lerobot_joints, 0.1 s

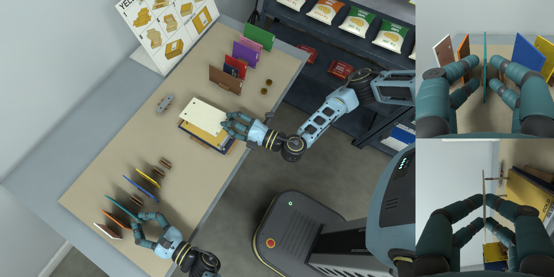R joints 38 26 -81 104 -42 -72 -88, 545 -30 955, 99 5 -13, -13 -1 -99, 0, tips 19 -7 129, 19 6 130, -19 6 130, -19 -7 130. L joints 72 65 -122 95 -56 -53 -122, 593 366 921, 100 -1 -9, -1 -100 1, 13, tips 19 14 131, 19 -15 131, -19 -14 131, -19 14 131. Torso joints 738. Base. Camera 386 323 1674, 23 -34 -91, -84 -54 -1
{"right_j1.pos": 37.7, "right_j2.pos": 25.9, "right_j3.pos": -80.8, "right_j4.pos": 104.1, "right_j5.pos": -42.3, "right_j6.pos": -72.4, "right_j7.pos": -88.3, "right_grip.pos": 0, "right_thumb_x.pos": 18.6, "right_thumb_y.pos": -6.8, "right_thumb_z.pos": 129.2, "right_index_x.pos": 18.6, "right_index_y.pos": 5.9, "right_index_z.pos": 130.1, "right_middle_x.pos": -18.6, "right_middle_y.pos": 6.0, "right_middle_z.pos": 130.2, "right_ring_x.pos": -18.6, "right_ring_y.pos": -6.8, "right_ring_z.pos": 129.9, "left_j1.pos": 72.2, "left_j2.pos": 64.8, "left_j3.pos": -122.2, "left_j4.pos": 94.5, "left_j5.pos": -55.6, "left_j6.pos": -53.1, "left_j7.pos": -121.6, "left_grip.pos": 11, "left_thumb_x.pos": 18.6, "left_thumb_y.pos": 14.2, "left_thumb_z.pos": 131.0, "left_index_x.pos": 18.6, "left_index_y.pos": -14.7, "left_index_z.pos": 131.0, "left_middle_x.pos": -18.6, "left_middle_y.pos": -14.4, "left_middle_z.pos": 131.0, "left_ring_x.pos": -18.6, "left_ring_y.pos": 14.3, "left_ring_z.pos": 131.0, "t1.pos": 737.5, "forward.pos": 0.0, "left.pos": 0.0, "turn_left.pos": 0.0}

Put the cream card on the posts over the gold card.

{"right_j1.pos": 37.2, "right_j2.pos": 25.4, "right_j3.pos": -80.6, "right_j4.pos": 102.9, "right_j5.pos": -40.7, "right_j6.pos": -71.8, "right_j7.pos": -88.3, "right_grip.pos": 0, "right_thumb_x.pos": 18.6, "right_thumb_y.pos": 15.5, "right_thumb_z.pos": 115.0, "right_index_x.pos": 18.6, "right_index_y.pos": -29.3, "right_index_z.pos": 102.6, "right_middle_x.pos": -18.6, "right_middle_y.pos": -29.5, "right_middle_z.pos": 101.9, "right_ring_x.pos": -18.6, "right_ring_y.pos": 28.4, "right_ring_z.pos": 103.2, "left_j1.pos": 72.2, "left_j2.pos": 64.8, "left_j3.pos": -122.2, "left_j4.pos": 94.5, "left_j5.pos": -55.6, "left_j6.pos": -53.1, "left_j7.pos": -121.6, "left_grip.pos": 11, "left_thumb_x.pos": 18.6, "left_thumb_y.pos": 14.3, "left_thumb_z.pos": 131.1, "left_index_x.pos": 18.6, "left_index_y.pos": -13.8, "left_index_z.pos": 131.3, "left_middle_x.pos": -18.6, "left_middle_y.pos": -13.9, "left_middle_z.pos": 130.9, "left_ring_x.pos": -18.6, "left_ring_y.pos": 13.7, "left_ring_z.pos": 130.9, "t1.pos": 737.5, "forward.pos": 0.1, "left.pos": -0.1, "turn_left.pos": 0.0}
